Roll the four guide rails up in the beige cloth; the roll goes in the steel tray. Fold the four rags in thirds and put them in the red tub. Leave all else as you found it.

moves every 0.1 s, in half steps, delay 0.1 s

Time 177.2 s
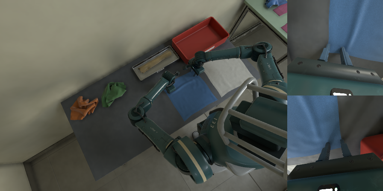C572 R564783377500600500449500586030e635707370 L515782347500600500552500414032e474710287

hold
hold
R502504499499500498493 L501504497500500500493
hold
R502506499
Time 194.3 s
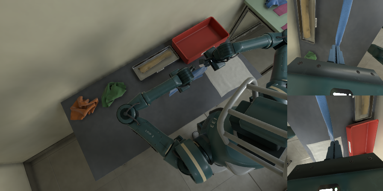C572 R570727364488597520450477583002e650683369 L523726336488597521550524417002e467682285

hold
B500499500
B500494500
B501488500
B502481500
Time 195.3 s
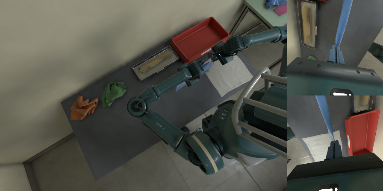C572 R583727373488597520449477583002e661683377 L536726345488597521550524417002e478682293

B502464499
B503465499
B503467500
B502471500
B501475500
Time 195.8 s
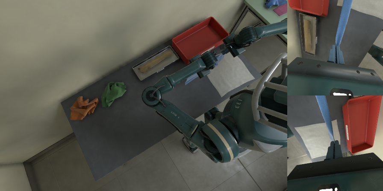C572 R598727384488597520450477583002e676683388 L551726356488597521550524417002e494682303

B501480500
B501486500
B501492500
hold
hold
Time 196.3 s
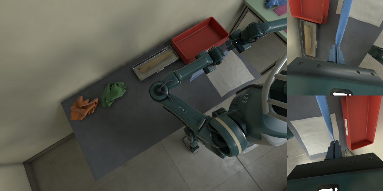C572 R605727389488597519450477583002e684683393 L558726360488597521550524417002e502681309

B500499500
B500497500
B500496500
B500495500
B500494500
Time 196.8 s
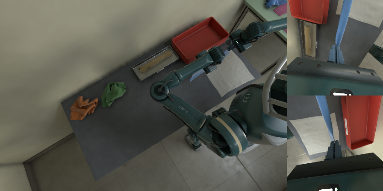C572 R606727389488597520450477583002e685683394 L559726361488597521550524417002e502682309

B501493500
B501493500
B501492500
B500492500
B500491500
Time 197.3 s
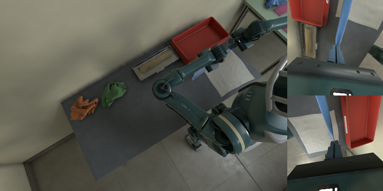C572 R609727391488597520450477583002e688683396 L562726363488597521550524417002e505682312

B500491500
B501490500
B501490500
B501489500
B501489500
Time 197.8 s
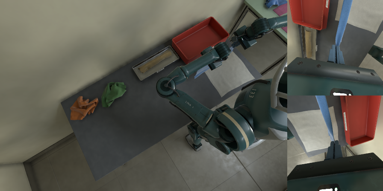C572 R613727394488597520450477583002e692683399 L566726366488597521550524417002e509682314

B501489500
B501489500
B500489500
B500489500
B501489500
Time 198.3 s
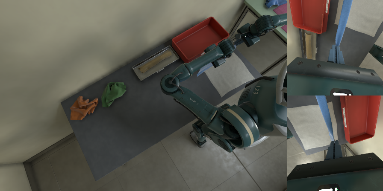C572 R618727398488597520450477583002e697683402 L571726369488597521550524417002e514682318

B501490499
L498500501 B501490499
B501490500
B501491501
B500492500
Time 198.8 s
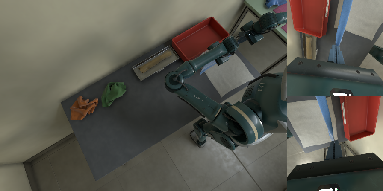C572 R623727401488597520450477583002e702683405 L575726372488597521550524416002e519682321

B500492500
B500493500
B501494500
B501495500
B500495500
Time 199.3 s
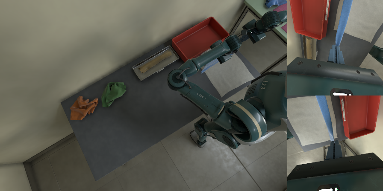C572 R626727403488597520450477583002e705683407 L578726374488597521550524416002e522681323

B500496500
B500497500
hold
hold
hold
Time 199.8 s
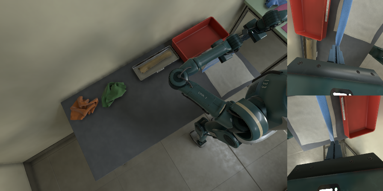C572 R627727404488597520450477583002e706683409 L580726375488597521550524417002e523681324

hold
hold
hold
L500500500
hold
hold
R500500500
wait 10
R496492509 L495492508
R492482517504500502500 L490482518504500502500
R486474527 L485474528
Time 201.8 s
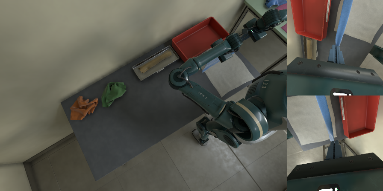C572 R626726405488597520450477583002e706683409 L579725376488597521550524417002e524681324

R483472534507500503500 L483472534505500504500
R479472541507500503500 L479472541505500504500
R478474544507500503500 L476474545505498504500
R477478547507500503500 L476478548505498504500
R476484548 L477484547505500504500
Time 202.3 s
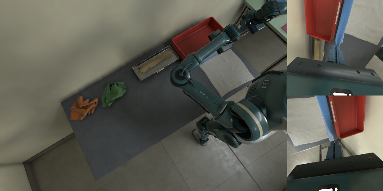C572 R621719415485596524450471582002e703681409 L574718386485596524550528418002e525678326

R472492550504500502500 L475492551505500504500
R471498553504500502500 L471500553504500502500
R469502557504500502500 L467502558504500502500
R465502561504500502500 L465502561
R466504563 L466504563504500502500
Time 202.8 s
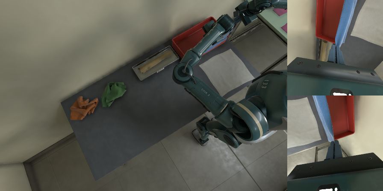C572 R613718429484595527451468581002e697681411 L566716400483595527549532419002e528677329

R468504562504500502500 L466506563
R468504555 L471506556
R474506546 L474506546503500501500
R482508535 L479508534
R487512525 L486512523
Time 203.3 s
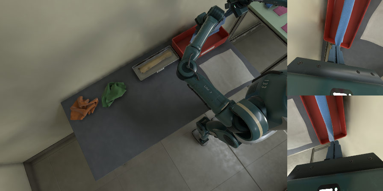C572 R606719443483594529451467581002e688681412 L558718415483594529549534419002e533678334

R491520515 L491520515
R493530511 L493530511
R494540509 L495540510
R495548508 L495548508
R495550508e500516500 L497550507
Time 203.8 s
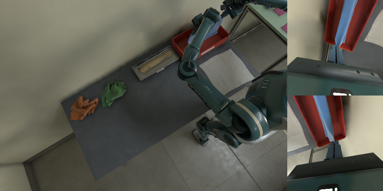C572 R603727447483594529451466580002e685684412 L556726419483594529549534420002e534681335

R495548508e497516499 L497548507
R494542509e497514499 L496544509
R495538510 L495538510
R493530511501502502500 L493530511
R491522512 L491520512501502502500
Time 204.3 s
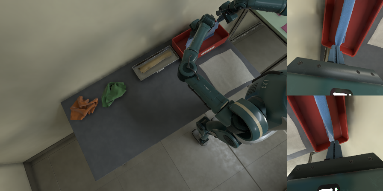C572 R602739449483594529451466580002e684688412 L555737421483594529549534420002e535687336

R491516515 L491516512
R492516517503500501500 L491516515503500501500
R490516518504498502500 L490516518504500502500
R488518519504500502500 L489518521504500502500
R488518522505500504500 L488518522505500504500
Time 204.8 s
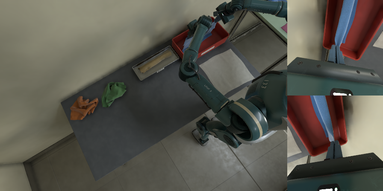C572 R599743454481593531452464580002e681691412 L552742425481593531548536420002e537690338

R486520523507500503500 L486520523507500503500
R485522526508500505500 L485522526508500505500
R485524526508500505500 L485524526508500505500
R487522525509500506500 L487524525510500505500
R485522521510500505500 L488524522510500505500
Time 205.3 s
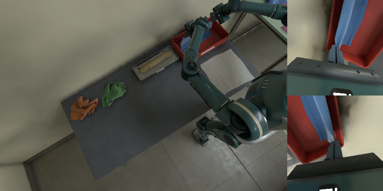C572 R596749460478591536453458578002e677694412 L548748432478591536547542422002e540693340

R486526523510500505500 L488526522510500505500
R486530523510500505500 L486528523510500505500
R489530523511500507500 L488530522510500505500
R487530520511500507500 L489528521510500505500
R490524518509500506500 L490524518509500506500
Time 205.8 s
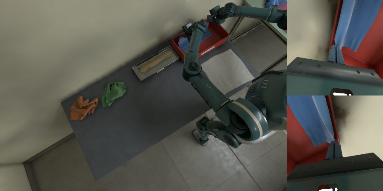C572 R592756466473586544456448573002e674698411 L545755437474586544545551427002e543697341

R492520514507500503500 L491520512508500505500
R496510509504500502500 L494512509
R497504502 L496504505503500501500
R498502501501502502500
L502500499501500502500
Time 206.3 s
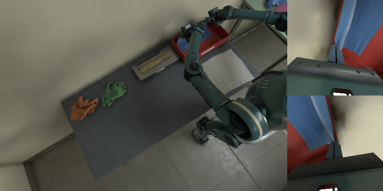C572 R590760468471583547457444571002e673701410 L543758440471583548543556429002e545700341

R500500500
L500500500
hold
hold
R500506500 L500506500
R502514499 L501514497
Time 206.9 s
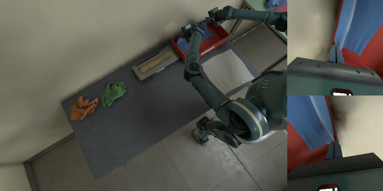C572 R590760468471583548458444571002e673701410 L543759440471583548543556429002e545700341

R502524496 L502524496
R503526493 L504526495
R505526492 L505526492
R505526492 L506526491
R505526490496500498500 L505526490496500498500
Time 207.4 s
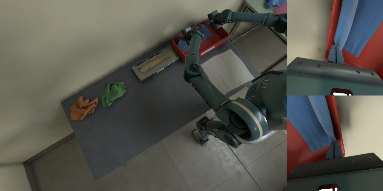C572 R591766467471583548458444571002e673704410 L544765439471583548543556429002e545703341

R508524486492500495500 L508524486491500494500
R511522484488500491500 L510520482486500492500
R513522480482498490500 L512520481482500490500
R512520478479498489500 L513520480479500489500
R512520478481500488500 L511520479481500488500
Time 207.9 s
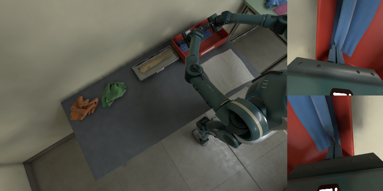C572 R594772463476589538454455576002e672706409 L547771435477589539546545424002e547705341

R511518479481500488500 L512520478481500488500
R511518479481500488500 L510520478482500490500
R513518480481500488500 L511518479482500490500
R512518478484500489500 L512516478482500490500
R512516481485500491500 L512514481483500492500
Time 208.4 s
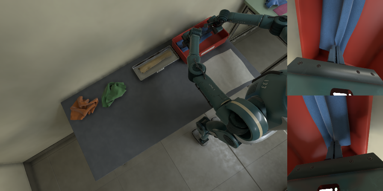C572 R597777457486596522450474583002e668706408 L550776429487596523550527417002e551707343

R509512485488500491500 L508512486487500494500
R505506490492500495500 L505508490492500495500
R502504496496500498500 L503504493496500498500
hold
hold
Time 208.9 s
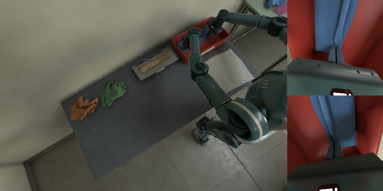C572 R599780455491598515449483584002e665707408 L552778426491598515551518416002e555708345

hold
R501500497500500500510 L501502497500500500510
R504502495499500498512 L502502496497500499512
R505502492 L503502493
R505502492497500499506 L506502494499500498506
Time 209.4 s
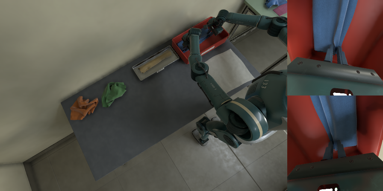C572 R599780454492599514449483584014e665707407 L552778426491599514551516415014e555708345

R506502491497500499500 L504502491499500498500
R505502490497500499506 L505502490497500499506
R505502490 L505502490497500499500
R505500490497500499500 L507502489
R507500489 L508500486498500497500
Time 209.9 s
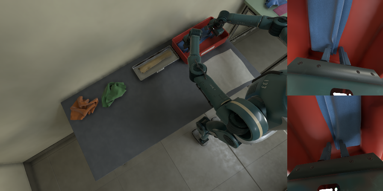C572 R601780451492599512449485585026e668708408 L553779423492599513551515415026e553708344

R509500488499500498503 L508500486496500498503
R509500485499500498500 L508500486
R508500486497500499500 L510500487
R507500489 L507500489
R505500492499500498500 L504500491499500498500
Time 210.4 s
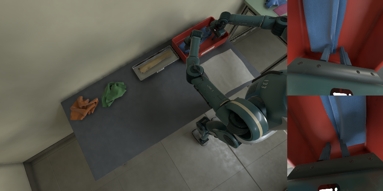C572 R603780448493599511449487585029e671707409 L556779420493599511551513415029e549708341

R502500496
hold
hold
hold
L499500506
R499498498 L496500509
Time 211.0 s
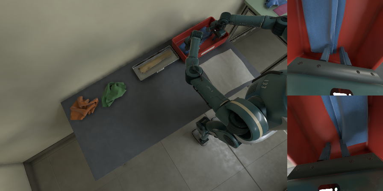C572 R603780447494599511449488585029e672707409 L556779419494599510551512415029e547709341

R500496500 L497500514
R500494500 L493500516
R500494500 L492502517
R500494500 L492502514
R500492500 L494500513
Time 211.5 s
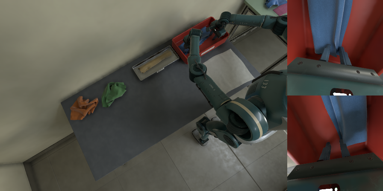C572 R603779447494599511449488585029e672707409 L554779422494599510551512415029e553708343

R500490500 L495500510
R500488500 L498498508
R502486499500500500503 L498494504501500502503
R500480500 L499484503
R500474500 L500474500
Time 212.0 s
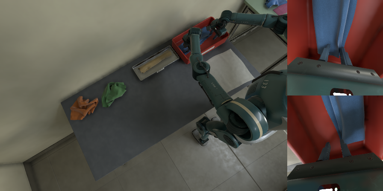C572 R603776447494599511449488585032e673706409 L553778424494599511551513415032e557708345

R500468500 L502468499
R503464501 L502462496
R503458501 L505452492499498498500
R504452500497500499500 L510444487
R507448500 L514436484497500499500
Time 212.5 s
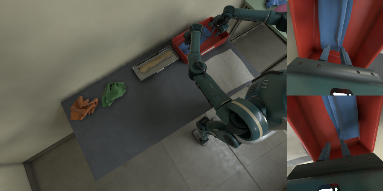C572 R604766447494599511449488585032e674702410 L554768423494599511551512415032e551703344

R509448499 L515438482497500499503
R507454500499500498500 L515442482
R506464499 L514454484499500498500
R504478500 L508472490
R503490501 L502486496
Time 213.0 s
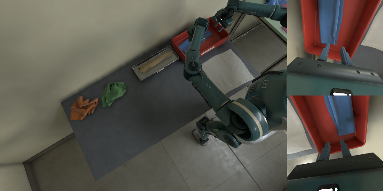C572 R605755447494599509449489585032e677696412 L558753419494599510551511415035e544696341

R500496500 L502496499
hold
hold
hold
R508500490 L509502488
R519502477497500499500 L519502474497500499500
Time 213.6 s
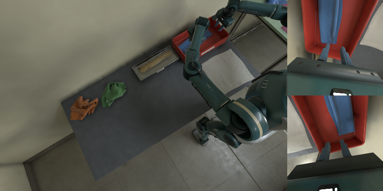C572 R606754447495599509449489585032e677695412 L558752419495599509551511415035e543695341

R531502462 L527500460496502498500
R534502453496502498500 L533500451
R539502445 L538500444496502498500
R543502440496502498500 L543502440
R547502438496502498500 L544502438496500498500
